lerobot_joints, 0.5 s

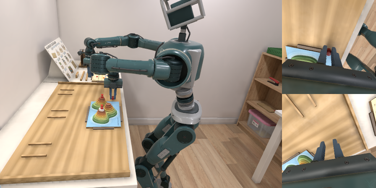R joints 95 5 -98 52 -81 87 45, 581 -36 133, 0 0 -100, 3 -100 0, 24. L joints 93 21 -108 106 87 -73 17, 393 40 38, 0 0 -100, -93 -37 0, 14. Torso joints 393. Base. Camera 10 1054 574, 18 -89 -42, -97 -24 9
{"right_j1.pos": 95.2, "right_j2.pos": 5.4, "right_j3.pos": -98.1, "right_j4.pos": 52.3, "right_j5.pos": -81.5, "right_j6.pos": 87.1, "right_j7.pos": 44.7, "right_grip.pos": 22, "left_j1.pos": 92.5, "left_j2.pos": 21.3, "left_j3.pos": -107.9, "left_j4.pos": 106.0, "left_j5.pos": 87.4, "left_j6.pos": -73.0, "left_j7.pos": 16.6, "left_grip.pos": 13, "t1.pos": 392.7, "forward.pos": 0.0, "left.pos": 0.0, "turn_left.pos": 0.0}

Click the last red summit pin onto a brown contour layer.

{"right_j1.pos": 95.2, "right_j2.pos": 5.4, "right_j3.pos": -98.1, "right_j4.pos": 52.3, "right_j5.pos": -81.5, "right_j6.pos": 87.2, "right_j7.pos": 44.7, "right_grip.pos": 22, "left_j1.pos": 100.6, "left_j2.pos": 39.0, "left_j3.pos": -106.9, "left_j4.pos": 119.2, "left_j5.pos": 92.2, "left_j6.pos": -77.1, "left_j7.pos": 10.7, "left_grip.pos": 0, "t1.pos": 391.9, "forward.pos": 0.0, "left.pos": 0.0, "turn_left.pos": 0.0}
